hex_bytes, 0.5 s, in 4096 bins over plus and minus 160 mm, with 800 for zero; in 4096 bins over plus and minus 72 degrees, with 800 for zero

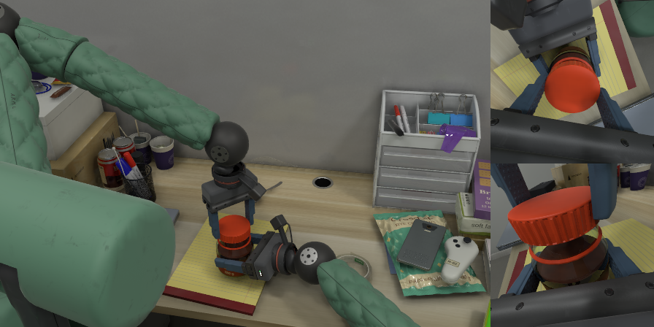R -70 811 883, -87 20 45, 46 0 89, 81. L -61 736 879, 0 100 -1, -86 0 -50, 73. Camera 1616, -2 55 84, 100 5 0

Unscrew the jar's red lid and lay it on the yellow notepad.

8077F87FA7FB8028040005B66966F48077FF8FB6C6
